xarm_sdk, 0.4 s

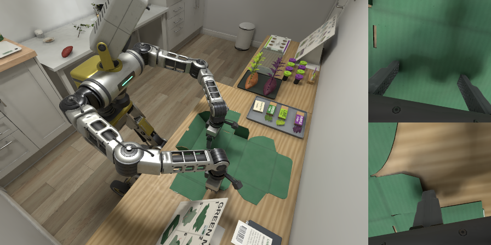R 602 -175 792, 10 -2 -99, -8 -100 1, 0. L 514 66 785, 1 0 -100, -11 -99 0, 100. Base. Camera 601 -515 1552, -26 61 -75, 92 40 1
right.set_servo_cartesian([602.1, -175.0, 791.5, 179.3, -6.0, -4.4])
right.set_gripper_position(0)
left.set_servo_cartesian([513.8, 66.4, 784.9, -179.9, -0.7, -6.3])
left.set_gripper_position(770)
base.move(0.0, 0.0, 0.0)

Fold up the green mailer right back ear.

right.set_servo_cartesian([605.9, -132.7, 838.0, 180.2, -6.0, -4.2])
right.set_gripper_position(30)
left.set_servo_cartesian([511.1, 67.9, 772.0, -178.8, -0.2, -6.5])
left.set_gripper_position(772)
base.move(0.0, 0.1, 0.0)
